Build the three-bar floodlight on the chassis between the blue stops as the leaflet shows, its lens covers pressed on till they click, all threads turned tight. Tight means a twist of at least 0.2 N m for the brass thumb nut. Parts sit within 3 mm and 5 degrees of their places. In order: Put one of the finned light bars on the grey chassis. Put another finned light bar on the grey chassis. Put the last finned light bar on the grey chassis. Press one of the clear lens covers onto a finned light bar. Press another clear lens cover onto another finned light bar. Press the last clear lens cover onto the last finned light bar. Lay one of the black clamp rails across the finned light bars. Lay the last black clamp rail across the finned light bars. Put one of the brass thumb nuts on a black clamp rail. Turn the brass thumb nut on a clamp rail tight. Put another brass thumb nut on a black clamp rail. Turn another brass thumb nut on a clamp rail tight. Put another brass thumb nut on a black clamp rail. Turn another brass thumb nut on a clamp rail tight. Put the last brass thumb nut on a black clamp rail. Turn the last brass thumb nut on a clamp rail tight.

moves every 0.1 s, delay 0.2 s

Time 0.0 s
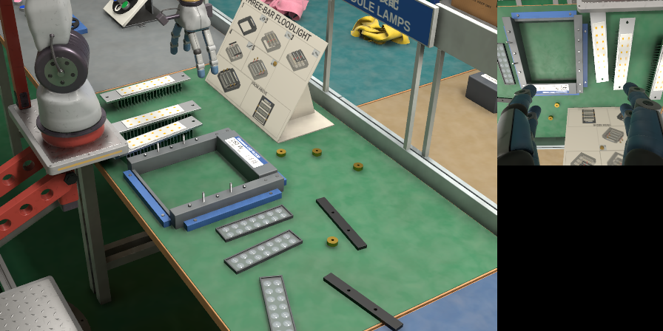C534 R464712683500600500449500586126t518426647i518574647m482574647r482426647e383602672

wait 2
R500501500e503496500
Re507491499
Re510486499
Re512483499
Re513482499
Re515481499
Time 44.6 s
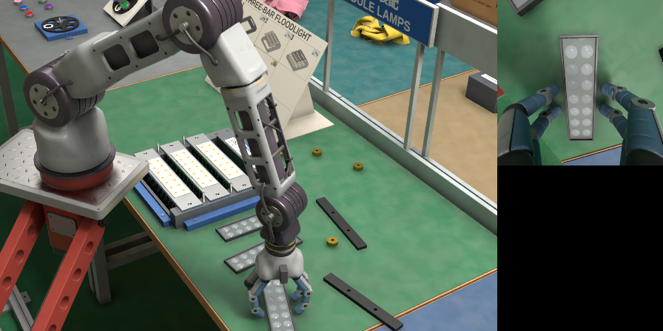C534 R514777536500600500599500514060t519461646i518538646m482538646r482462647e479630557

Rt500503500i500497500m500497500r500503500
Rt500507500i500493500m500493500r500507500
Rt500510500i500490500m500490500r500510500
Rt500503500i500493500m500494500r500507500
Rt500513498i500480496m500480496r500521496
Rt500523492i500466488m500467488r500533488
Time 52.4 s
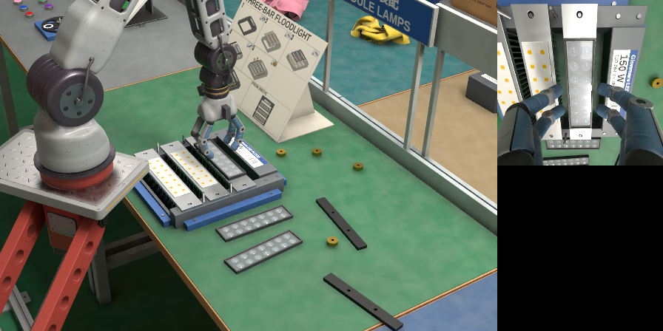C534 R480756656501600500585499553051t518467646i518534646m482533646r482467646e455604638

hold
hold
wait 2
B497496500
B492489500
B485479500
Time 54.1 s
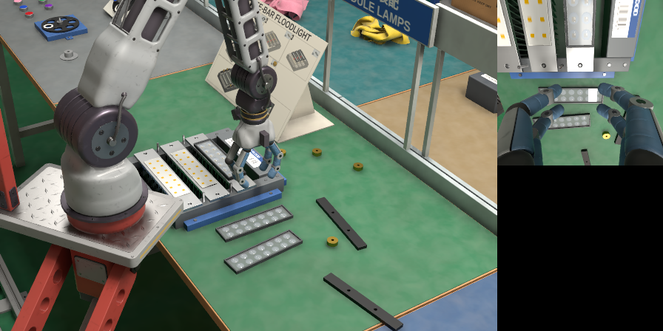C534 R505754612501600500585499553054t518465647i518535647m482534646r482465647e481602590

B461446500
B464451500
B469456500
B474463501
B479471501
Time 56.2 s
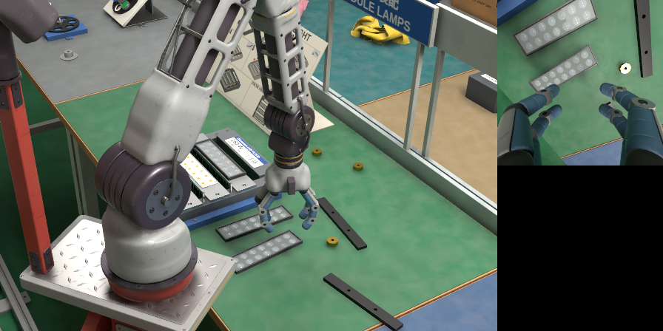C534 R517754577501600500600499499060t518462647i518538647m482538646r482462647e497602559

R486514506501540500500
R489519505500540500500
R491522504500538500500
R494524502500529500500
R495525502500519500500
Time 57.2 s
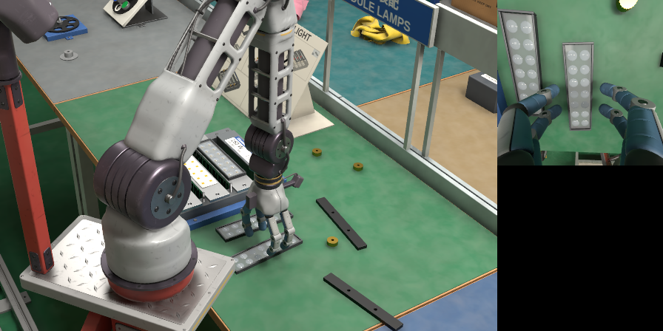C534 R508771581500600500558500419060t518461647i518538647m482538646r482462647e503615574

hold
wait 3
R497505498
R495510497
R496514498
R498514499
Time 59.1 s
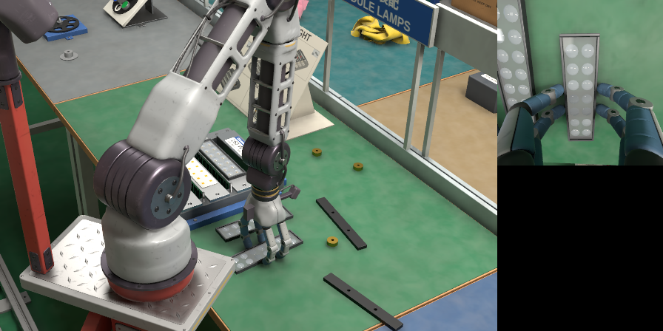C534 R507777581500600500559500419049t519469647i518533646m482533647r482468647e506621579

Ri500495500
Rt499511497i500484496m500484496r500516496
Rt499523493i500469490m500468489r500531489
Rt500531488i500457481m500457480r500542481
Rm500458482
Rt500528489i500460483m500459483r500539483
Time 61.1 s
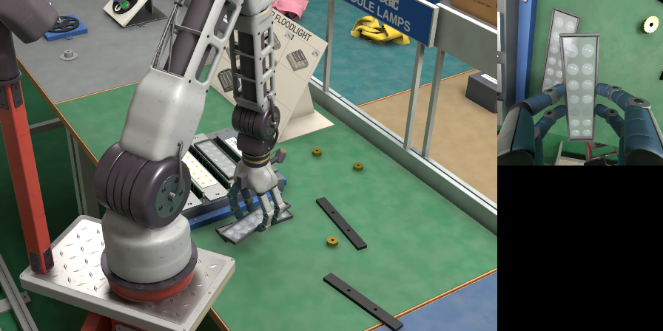C534 R500759592500600500582500442043t519471646i518531646m482530646r482471646e486604572

R474495539500467501500
R475498539500467501500
R474499539500467500500
R474500541500467500500
R472501543500467500500
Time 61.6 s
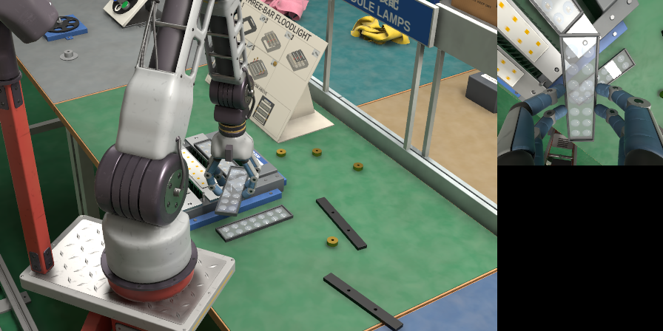C534 R487755612500600500600500496043t519471646i518531646m482530646r482471646e474606579

R470503547500468501500
R469504547501473501500
R471505544501482501500
R475507538501490500500
R480509531
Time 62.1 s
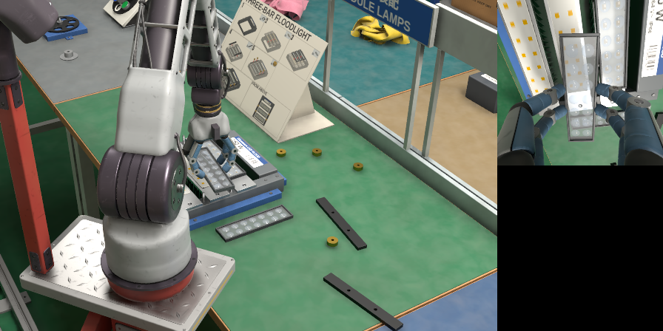C534 R472756634500600500588500547043t519471646i518531646m482530646r482471646e464612590

R486510521
R493510512
R496508506
R499504502
hold
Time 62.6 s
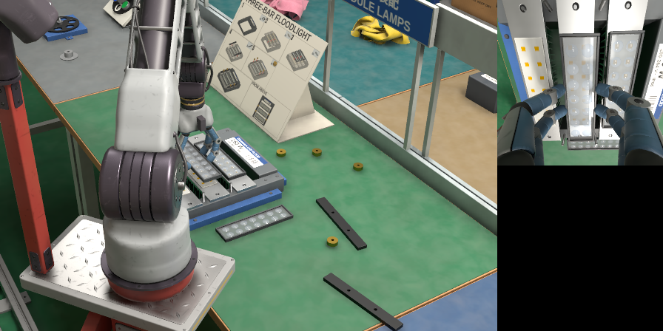C534 R464760646501600500586499552043t519471646i518531646m482530646r482471646e460618596

hold
hold
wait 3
R499501500
R497503500499499500500
R496504500
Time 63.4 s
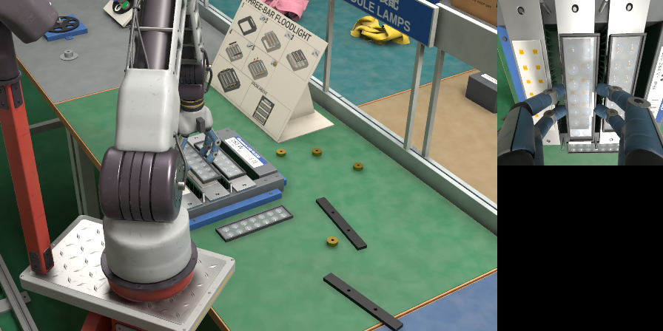C534 R464761646500600501586499551043t519471646i518531646m482530646r482471646e460619596

R497505500
R498505500
R499506500
R499506500
R500507500
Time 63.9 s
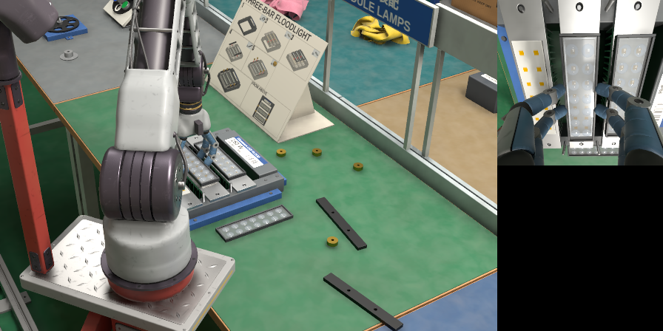C534 R463764646500600500585500552043t519471646i518531646m482530646r482471646e460620598

R500506500
R500506500
R500509500
R500511500
R500513500
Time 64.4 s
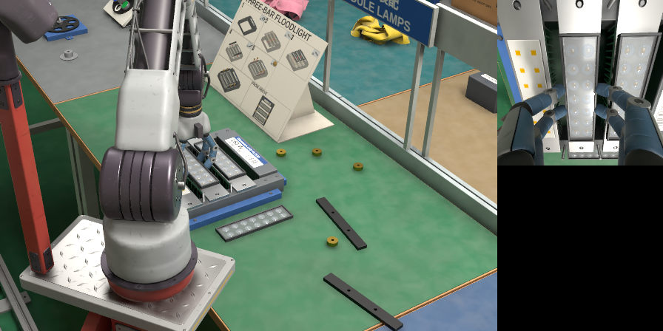C534 R463765646500600500585500552043t519471646i518531646m482530646r482471646e460622599

R500514500
R500501501
Rt500526491i500462486m500462485r500537485
hold
hold
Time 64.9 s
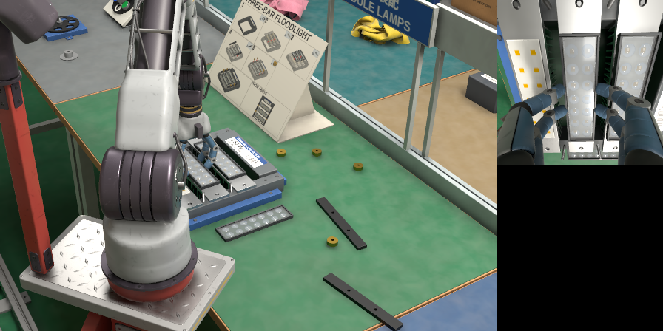C534 R463765646500600500585500552043t519471646i518531646m482530646r482471646e460622599

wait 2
R499501501t500524492i500466488m500465487r500534487
Rt500511497i500484496m500483496r500516496
R499500501t500499500i500499500m500499500r500500501
R500498501i500501500m500501500r500499500
R500492500
R502485498500499500500
R508476492500493500500t500499500i500501500m500501500r500500499
R515474485499486500500t500494500i500505500m500505500r500494500
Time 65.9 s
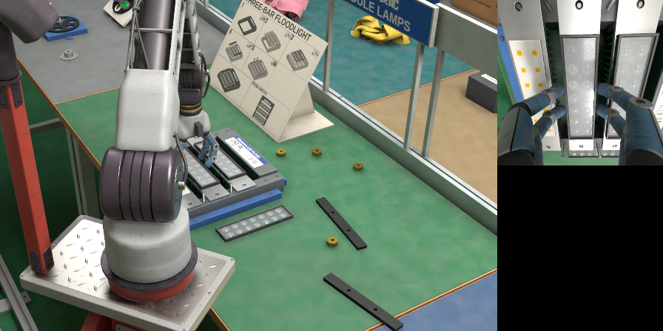C534 R463762646500600500585500553046t519470646i518532646m482532646r482469646e460619597

R523476477500476501500t500492501i500506501m500506501r500493501
R529482471500468501500r500494501
R532489468500462500500
R531494468499460500500r500498500
R531498468499460500500
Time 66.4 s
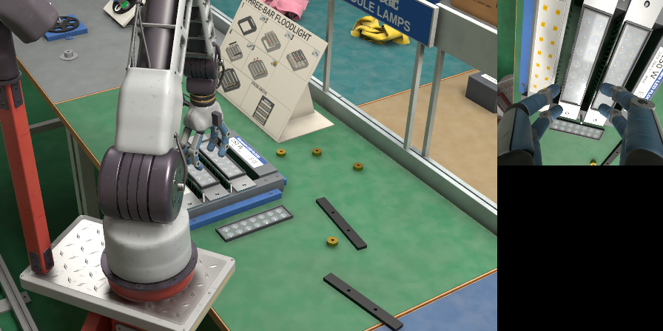C534 R475752634500600500555500583060t519462647i518538647m482538647r482463647e466609586

R531499469500460500500
R530502469500459500500
R530505468499460500500
R530511469499462500500
R528517471500466500500
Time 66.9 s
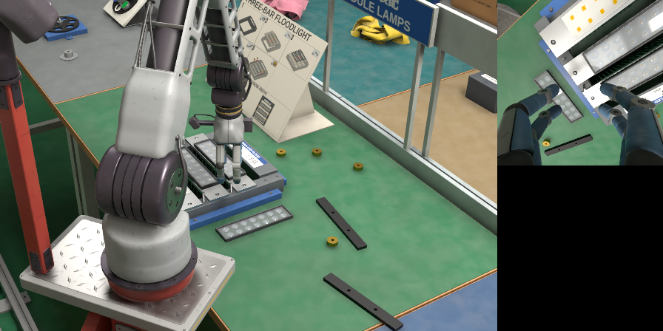C534 R490752618500600500489500599060t519462647i518538647m482538647r482462646e476606579

R523525475500473500500
R518530481500481500500
R512531488499490500500
R507528493
R503521497500499500500
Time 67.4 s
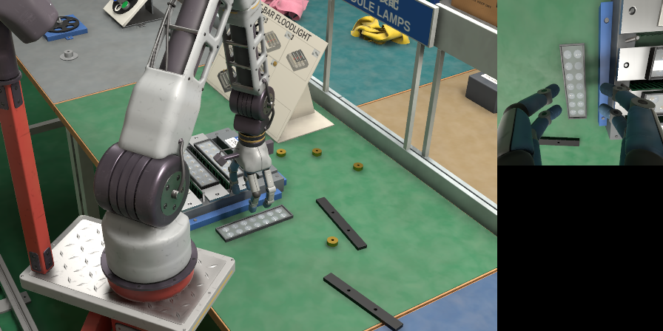C534 R501765607500600500449500586060t519462647i518538647m482538647r482462646e488612582

R501515498
hold
R500503500
R500500500
hold
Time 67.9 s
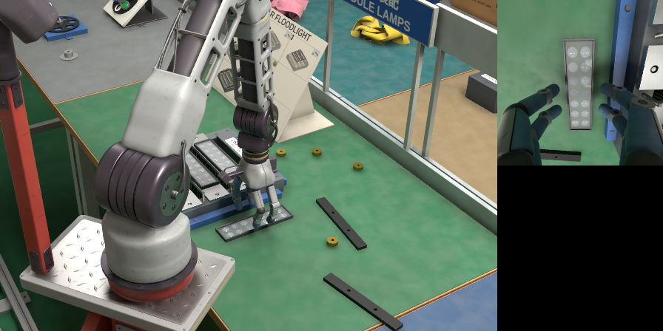C534 R502771606500600500449500586060t519462647i518538647m482538647r482462646e491618586

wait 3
R500505500
R500510500500501499500
R500514499
R500513500
R501511500
R500508500
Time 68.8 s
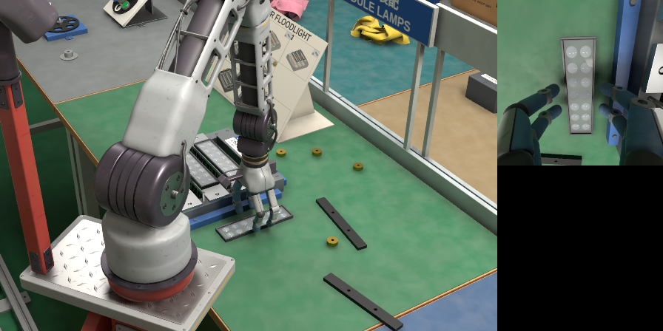C534 R502775606500600500449501586060t519462647i518538647m482538647r482462646e492621589

R500504500
Rm500501500
Rt500502500i500498500m500498500r500502500
Rt500505500i500495500m500495500r500505500
Rt500505500r500509500
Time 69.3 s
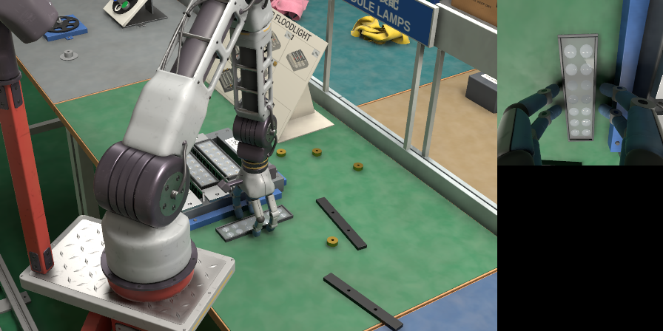C534 R502777606500600500449500586060t519462647i518538646m482537646r482462646e493623590

Rt500505500r500505500
Rt500505500i500495500m500495500r500505500
Rt500505500m500495500r500505500
Ri500495500
Rt500500499m500499500
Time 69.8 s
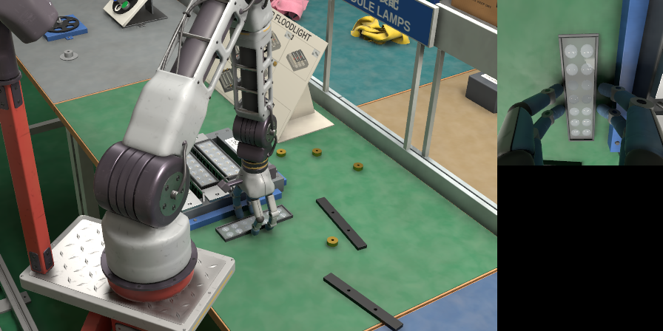C534 R502777606501600500449500586049t519469647i518535646m482534646r482467646e493623590

Rt500506498i500492499m500492499r500507499
Rt500518495i500476494m500475494r500523493
Rt500528489i500461485m500461485r500537484
Rt500530488i500458483m500457482r500540482
Rt500527489i500460484m500461484r500536484
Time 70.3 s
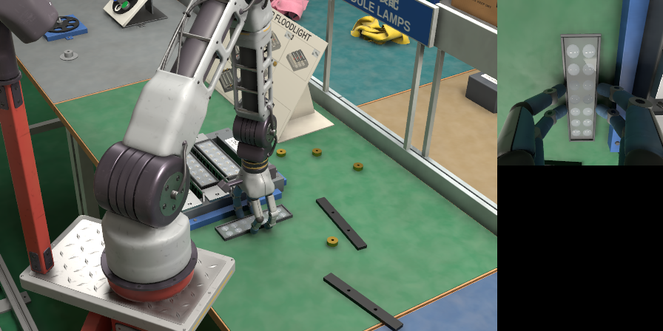C534 R502777606501600500449500586044t519473646i518533646m482532646r482472646e493623590

Rt500524491i500463487m500463487r500533487
Rt500523492i500465488m500465488r500531488
Rt500522493i500466489m500466489r500530489
Rt500521493i500467489m500467489r500529489
Ri500468490m500468490r500529490
R500497499t500520493i500469490m500469490r500528490
R500490499
R500478500r500527490
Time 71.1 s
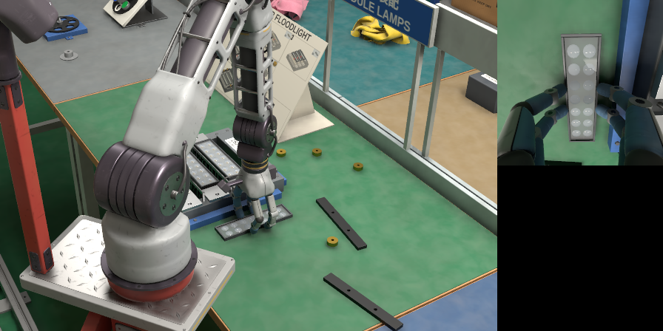C534 R502777606500600500449500586044t519473646i518533646m482532646r482472646e493622590

R499466502
R493460505500503500500r500528490
R484460509500508500500
R476468513500517500500
R472478516500525500500
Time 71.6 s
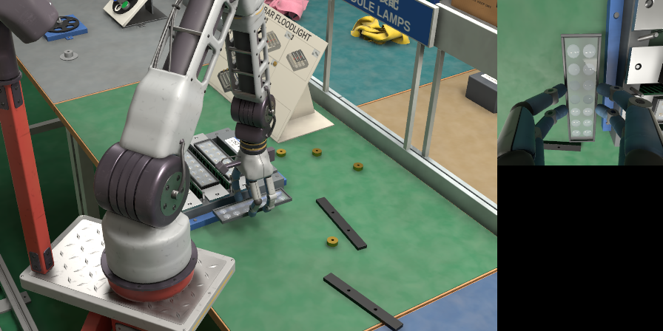C534 R499762608501600500454500589044t519473646i518533646m482532646r482472646e485610580

R471488517500531500500
R471494517500533500500
R472497516500534501500
R473499515500533501500
R473500514500533500500
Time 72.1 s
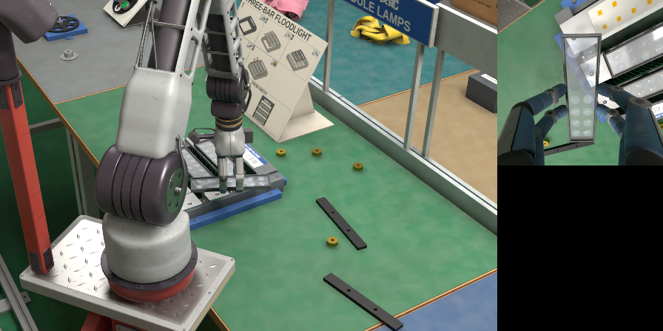C534 R485755616501600500502500600044t519473646i518533646m482532646r482472646e473606580

R473501514500533500500
R474500515501533500500
R473500516501533500500
R471500516500533500500
R468501518500534500500
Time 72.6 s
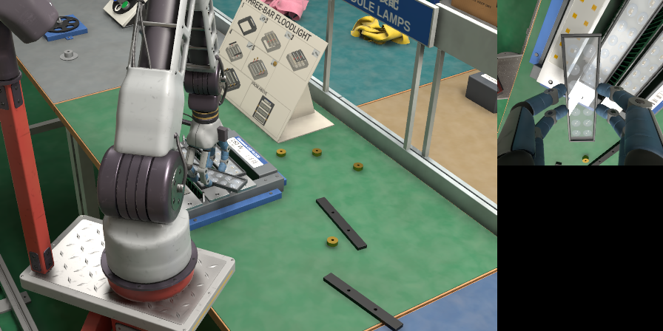C534 R471755623500600500556500583044t519473646i518533646m482532646r482472646e465607584

R465503519500529500500
R462505522501520500500
R464508520500511500500
R469509517
R478511512
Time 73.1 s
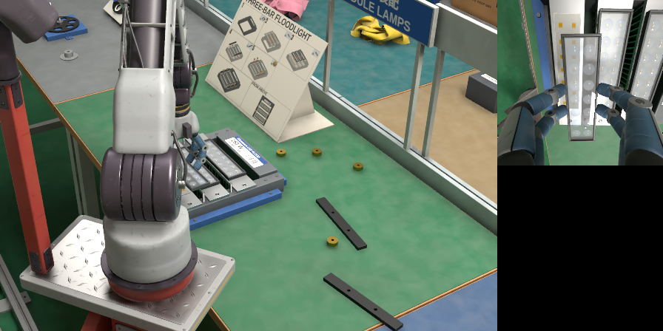C534 R454757633501600500585500553044t519473646i518533646m482532646r482472646e454611589

R488510507501500501500
R495508503
R499504501
hold
hold
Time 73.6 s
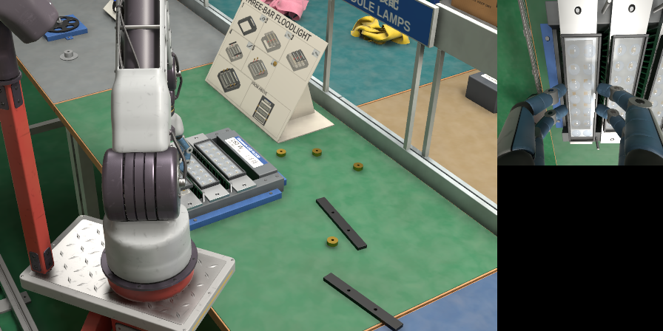C534 R447761637500600500586500552044t519473646i518533646m482532646r482472646e450615593

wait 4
R499501499
R499503499
R498505499500499500500
R499506499
R499506499
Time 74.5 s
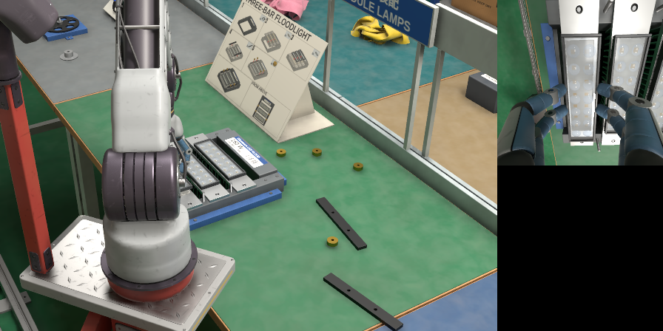C534 R447762636500600500585500552044t519473646i518533646m482532646r482472646e450616594

R500506500
R500506500
R500506500
R500506500
R500507500
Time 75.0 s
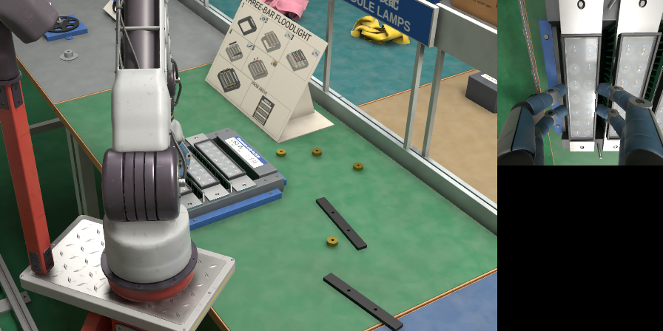C534 R447765636500600500585500552044t519473646i518533646m482532646r482472646e450618596

R500509500
R500511500t499520494i500468490m500468489
R500513499t500521493i500469490m500469490r500529489
R500514499
R500500500t500522492i500468490m500468490r500530489
hold
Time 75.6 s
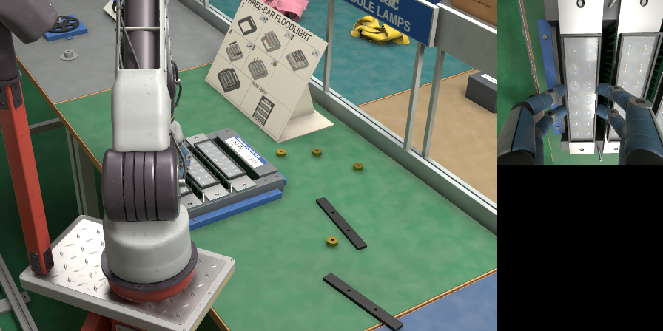C534 R447766636500600501585500552043t519473646i518532645m482532645r482472645e450618596

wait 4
R500501499t500514496i500480495m500480495r500519495
Rt500502500i500496500m500496500r500503500
R500500499t500499500i500501500m500501500r500499500
R500498499
R500491499t500499500
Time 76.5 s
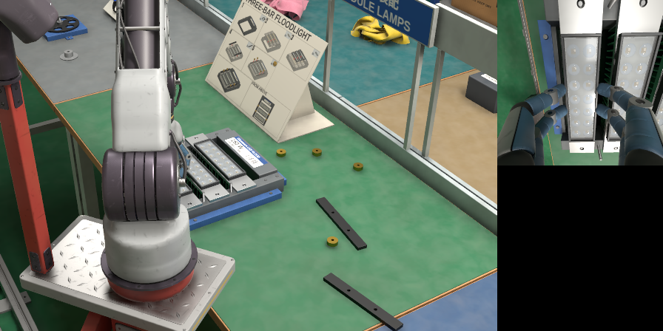C534 R447765636500600500585500552046t519472646i518533646m482533646r482471646e449618596

R503483497t500504500i500493500m500493500r500506500
R513478489t500516496i500476495m500476495r500522494
R525480479t500526490i500463486m500463486r500536485
R538485468500499500500t500498501i500503501m500503501r500497501
R546490461500498500500i500512505m500513505r500484506
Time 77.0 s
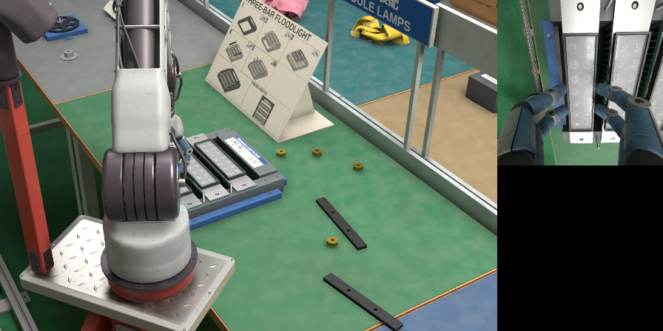C534 R450759633500600500585500553024t519481644i518521644m482520644r482483643e453611589

R552495457500498500500t500488506i500515508m500514507r500483508
R552497456500498499500t500495501i500506502m500506502r500491502
R553499455499497499500t500498500
R552499455499497500500t500498500
R553500455499497500500r500499500
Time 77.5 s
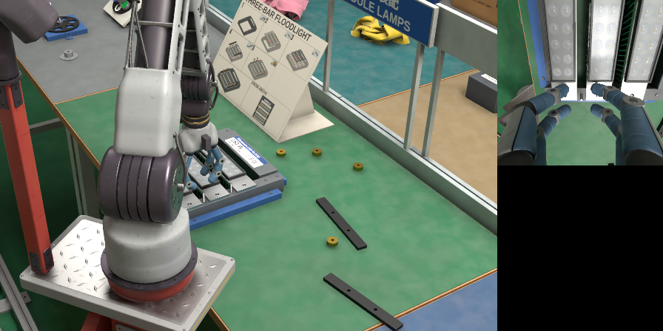C534 R474755613500600501583499555033t519476646i518524647m482524647r482476646e469604579

R553500455500497499500
R553500455500496499500
R553500455500496500500
R553500455499497500500
R553500455499497499500
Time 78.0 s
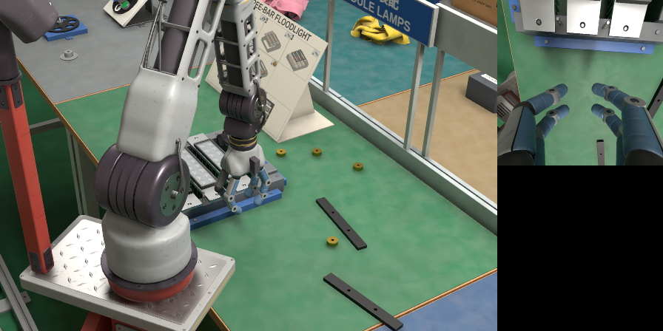C534 R500755590500600501580500560035t519474646i518526646m482526647r482474646e488602566

R554500456499497499500
R554500456500497499500
R554501455499497499500
R553502455499497499500
R553506456
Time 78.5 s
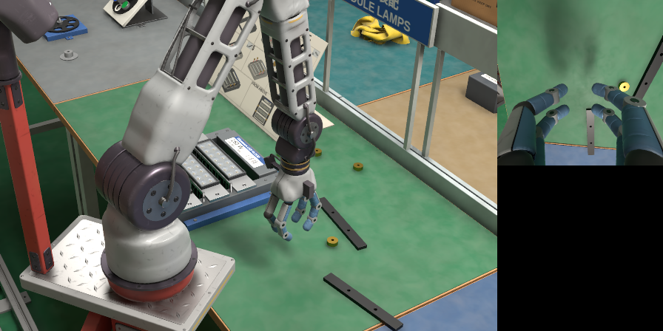C534 R527755568500600501577500564035t519474646i518526646m482526647r482474646e505603550

R552510457500499500500
R546517462
R539521469499499499500
R527525478
R518525486
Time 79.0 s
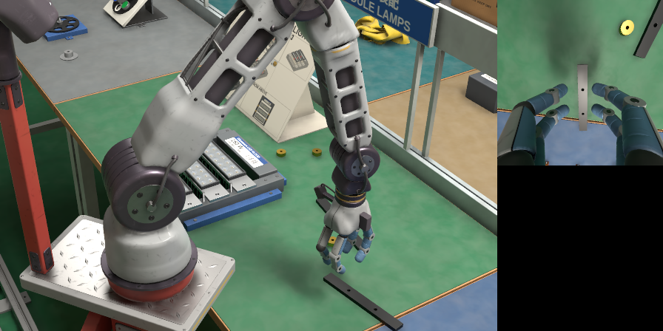C534 R551760547499600501575500566035t519474646i518526646m482526647r482474646e522610536

R509521493
R504515497
R501508499
hold
hold
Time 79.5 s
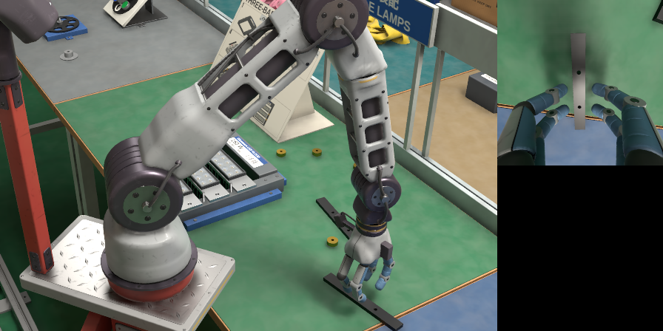C534 R558770541500600500575500567035t519474646i518526646m482526647r482474646e530618535

hold
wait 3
R499506500500501501500
R498512499
R499516499
R499515500
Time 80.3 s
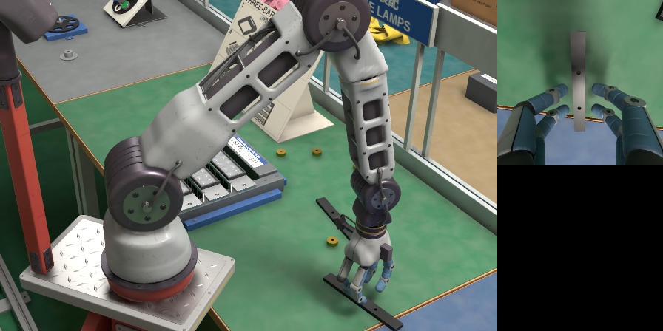C534 R557772541500600500575500566035t519474646i518526646m482526647r482474646e532620535

R500513500
R500509500
R500505500
Rt500501500i500499500m500499500r500501500
Rt500505501i500496501m500496501r500504501
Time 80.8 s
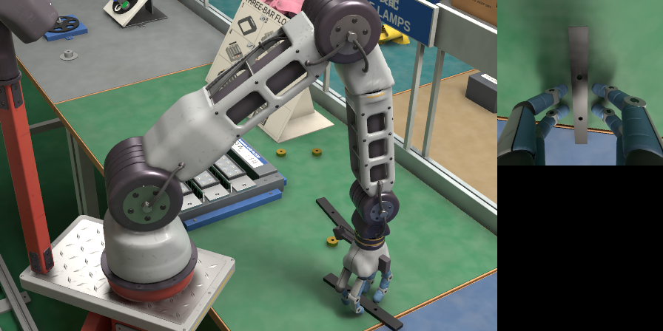C534 R557777541500600500575500566035t519474646i518525646m482525646r482474646e535624536

Rt500508501i500492501m500492501r500508501
Rt500507500i500490500m500490500r500510500
Rt500506498i500493498m500493498r500507498
Rt500511496i500487495m500487495r500513495
Rt500513495i500484493m500483493r500517493
